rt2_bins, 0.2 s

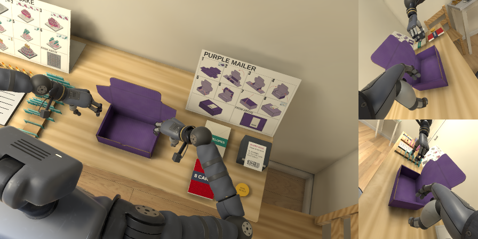R 451 -170 151, 4 13 -99, 33 93 14, 60, tips 15 9 125, 24 84 125, 6 85 125, -10 41 66, -22 39 59. L 446 152 151, 5 -13 -99, -35 93 -14, 60, tips 15 -9 124, 23 -84 125, 6 -84 125, -10 -40 66, -21 -39 60. Base. Camera -7 -277 1265, 44 6 -89, 31 -95 9

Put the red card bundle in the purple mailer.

0 128 128 128 128 128 128 49 128 119 128 128 140 126 128 134 128 128 127 132 128 127 129 128 128 128 128 128 128 95 128 128 128 128 128 128 128 128 128 128 128 128 128 128 128 128 128 128
